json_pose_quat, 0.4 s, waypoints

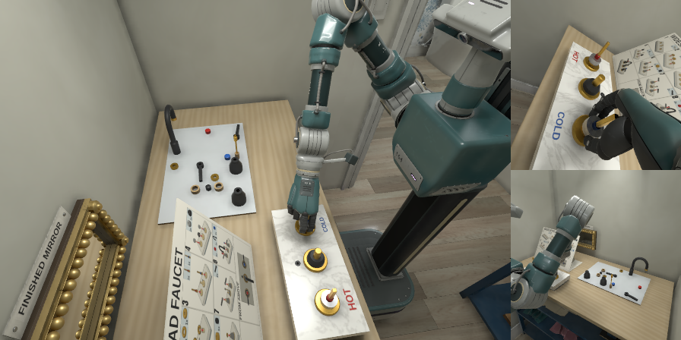R 392 86 83, 0 3 -100, 31 95 3, 30, tips 16 26 124, 24 70 126, 6 70 126, -10 43 56, -22 42 51. Base. Camera 567 455 717, -7 -67 -74, -99 12 -2
{"arm": {"position": [0.392, 0.086, 0.083], "rotation": [0.001, -0.157, -0.988, -0.014], "gripper": 0.030, "thumb": [0.016, 0.026, 0.124], "index": [0.024, 0.070, 0.126], "middle": [0.006, 0.070, 0.126], "ring": [-0.010, 0.043, 0.056], "little": [-0.022, 0.042, 0.051]}, "base": [0.000, 0.000, 0.000]}

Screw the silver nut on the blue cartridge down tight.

{"arm": {"position": [0.393, 0.084, 0.082], "rotation": [0.002, -0.227, -0.974, -0.013], "gripper": 0.016, "thumb": [0.015, 0.034, 0.122], "index": [0.023, 0.063, 0.124], "middle": [0.006, 0.064, 0.124], "little": [-0.021, 0.041, 0.051]}}
